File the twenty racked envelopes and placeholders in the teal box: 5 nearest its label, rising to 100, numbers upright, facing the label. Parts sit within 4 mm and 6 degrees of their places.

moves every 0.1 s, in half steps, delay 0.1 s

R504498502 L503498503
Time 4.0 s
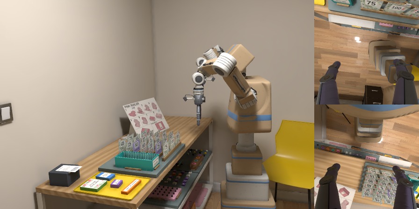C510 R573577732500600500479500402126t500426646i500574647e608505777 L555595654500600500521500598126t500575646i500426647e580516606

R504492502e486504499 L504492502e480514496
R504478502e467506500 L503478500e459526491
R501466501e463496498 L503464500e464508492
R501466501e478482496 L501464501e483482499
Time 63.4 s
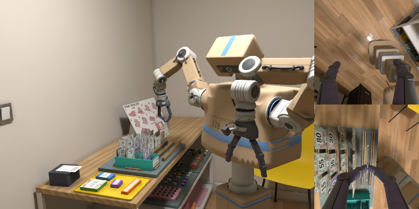C510 R509605706512599511592493461000t500496645i500507646e543506676 L561588469501600500453500588126t500575646i500426647e608516443

R467474389e503526524
R466474391493500501500e485518513
R465476389493500501500
R466478388493500501500
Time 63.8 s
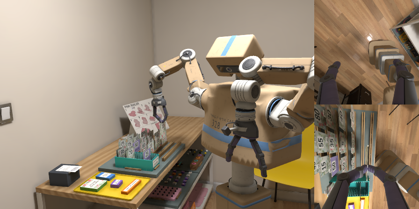C510 R502600684511599507592493460000t500496645i500507646e545510680 L561588469500600500453500588126t500575646i500426647e608516443

R466482388493500501500
R471490399
R477494415
R483498440496500501500
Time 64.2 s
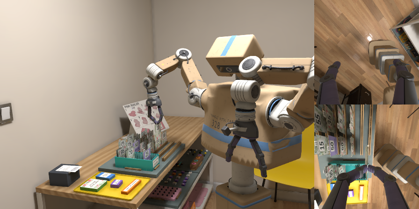C510 R494597663510599505592493461000t500496645i500507646e536508677 L561588469500600500453500588126t500575646i500426647e609516443

R489498461
R496498477
hold
hold
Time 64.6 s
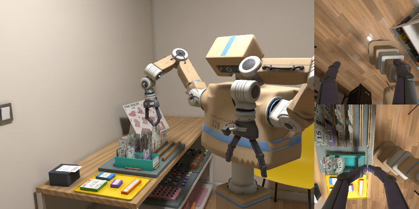C510 R491597653510599504592493461000t500496645i500507646e531508675 L561588469500600500453500588126t500575646i500426647e609516443

R501498499
hold
hold
hold
R495504486497500503500
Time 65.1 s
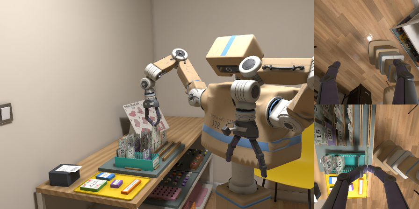C510 R491597653510599503592492461000t500496645i500507646e531508675 L561588469500600500453500588126t500575646i500426647e609516443

R487514468493502504500
R481532455493502504500
R481546452494500503500
R488554463t500522486i500465475
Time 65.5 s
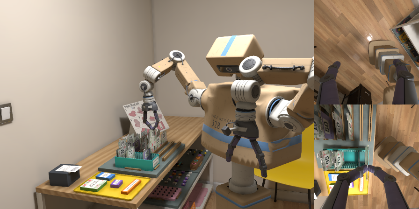C510 R488602646508600500592493460000t500496645i500507646e527511675 L561588469500600500453500588126t500575646i500426647e609516443

R494554476497500503500
R498542489
R503526497499500501500
R504516502503500500500
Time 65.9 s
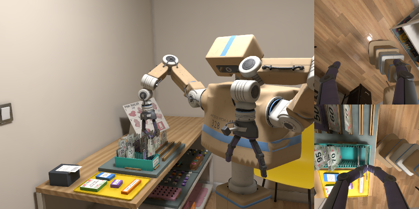C510 R486612642507600498592493461000t500496645i500507645e519516675 L561588469500600500453500588126t500575646i500426647e609516443

R503510500509500498500
R499510493514500495500
R495512483517500492500
R493524477520500493500
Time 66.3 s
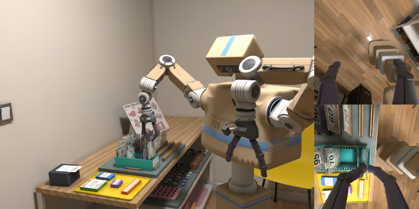C510 R486616641510599505592493460000t500496645i500507645e514516672 L561588469500600500453500588126t500575646i500426647e609516443

R494534478516500494500
R498544486509500498500
R502544496
R503536500
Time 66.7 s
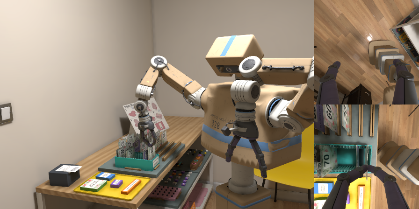C510 R484623638514598515591493459000t500496645i500507645e502517660 L561588469500600500453500588126t500575646i500426647e609516443

R501524501
hold
R503502500
R503498500
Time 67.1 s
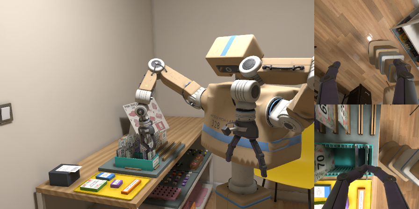C510 R484628638514598515591493460000t500496645i500507645e499521659 L561588469500600500453500588126t500575646i500426647e609516443

hold
Rt500517490i500472483
R501496501t500506497i500490495
R501494501t500499500i500501500
R503486500t500497500i500503500
R503476503t500495500i500504500
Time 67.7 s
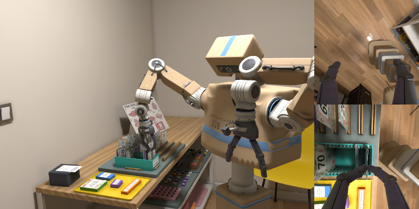C510 R484628638514598514591493460000t500494645i500509646e499520659 L561588469500600500453500588126t500575646i500426647e609516443

R502458517t500491500i500507500
R502446538
R505458571i500503501
R506482597
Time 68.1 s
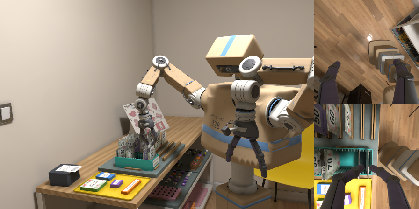C510 R484619643513598514591494460013t500486645i500515646e505517663 L561588469500600500453500588126t500575646i500426647e609516443

R507498612499500499500e545508553
R506502614t500500501
R506500614
R507500612
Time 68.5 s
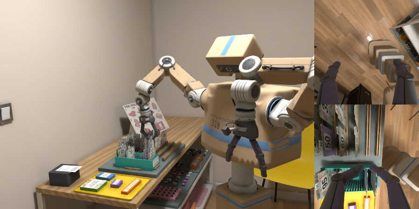C510 R485619665514598512591492460014t500485646i500515647e515518675 L561588469500600500453500588126t500575646i500426647e609516443

R507508609
R506520602
R505534565
R503542533
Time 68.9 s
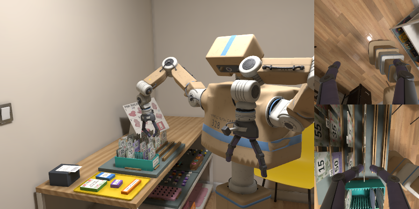C510 R487623686514598512591492459014t500485646i500515647e521520680 L561588469500600500453500588126t500575646i500426647e609516443

R502532509
R504518502
R504506499
hold
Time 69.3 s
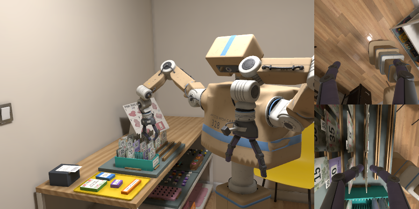C510 R487629688514598513591492460014t500485646i500515647e519524682 L561588469500600500453500588126t500575646i500426647e609516443

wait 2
Rt500506500i500495500
hold
Rt500506500i500494500
Rt500506500i500494500
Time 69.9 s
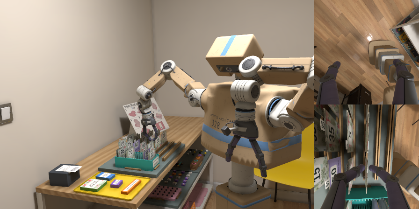C510 R487629688514598513591492460006t500489646i500512647e519525682 L561588469500600500453500588126t500575646i500426647e609516443

Ri500494500
Rt500504498i500495498
Rt500512493i500482490
R503494500t500521487i500469480
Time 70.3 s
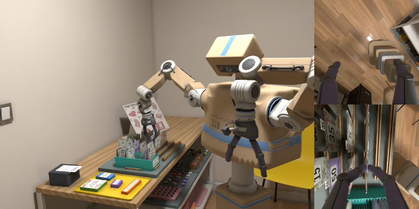C510 R487629688514598513591492460000t500493647i500508648e519525682 L561588469500600500453500588126t500575646i500426647e609516443

R503488500499500501500t500525484i500465475
R501476499t500524485
R501456499i500465476
R503434497
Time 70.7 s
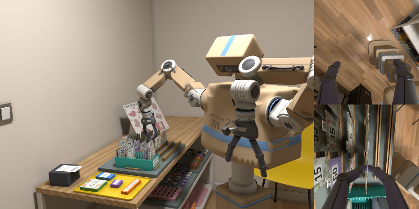C510 R487627688513598513591493460000t500495645i500506646e520523681 L561588469500600500453500588126t500575646i500426647e609516443

R503416497499500501500
R504406496496500501500
R505406482491500502500
R508416464490500504500e538466485
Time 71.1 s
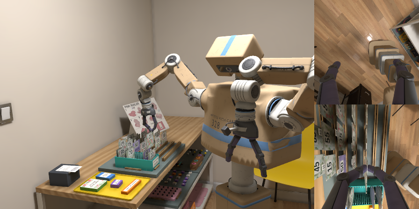C510 R487612688512599512591493460000t500495645i500506646e526514678 L561588469500600500453500588126t500575646i500426647e609516443

R513436443490500504500e536482498
R517462423491500502500e525494504
R515482419493500501500
R514494428
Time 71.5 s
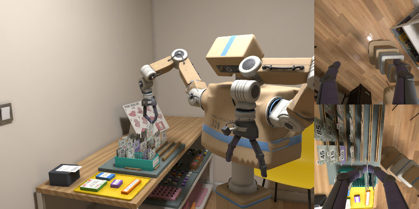C510 R488599677509599506592494460000t500495645i500506646e534509677 L561588469500600500453500588126t500575646i500426647e609516443

R511498450
R507500469
R505500482
R503498492
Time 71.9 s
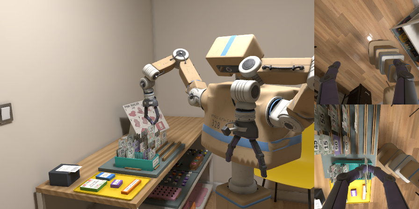C510 R490598666509599504592493461000t500495645i500506646e534509676 L561588469501600500453500588126t500575646i500426647e609516443

hold
hold
hold
hold
R495506483491500502500
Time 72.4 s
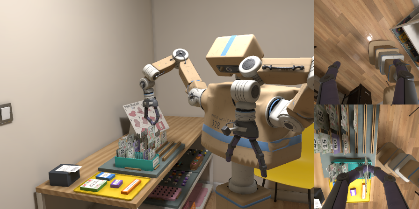C510 R490598664510599504592493460000t500495645i500506646e534509676 L561588469500600500453500588126t500575646i500426647e609516443

R490516466486500505500
R485534454487500504500
R483548451490500504500
R486554461
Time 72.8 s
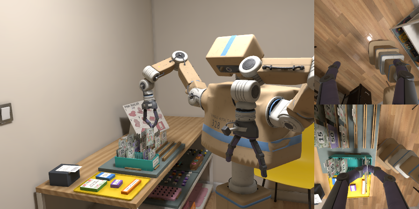C510 R488602658508600497592492461000t500495645i500506646e531513679 L562588469500600500453500588126t500575646i500426647e609516443

R491552475
R498542489
R503528497
R504514502503500500500
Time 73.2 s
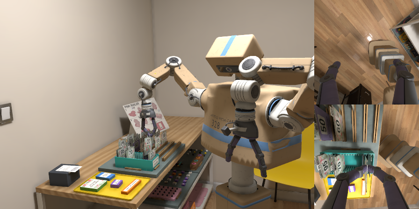C510 R485613653507600495592491461000t500495645i500506646e524519681 L561588469500600500453500588126t500575646i500426647e609516443

R504506502509500498500
R499504493514500495500
R495506483520500493500
R493516477520500493500
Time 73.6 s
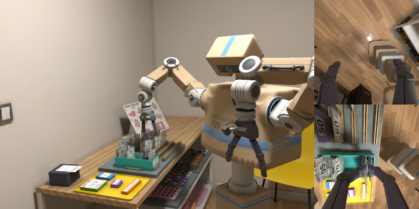C510 R485616653509600500592492461000t500495645i500506646e520520679 L561588469500600500453500588126t500575646i500426647e609516443

R494528478516500494500
R498540486507500496500
R502544493
R503536500
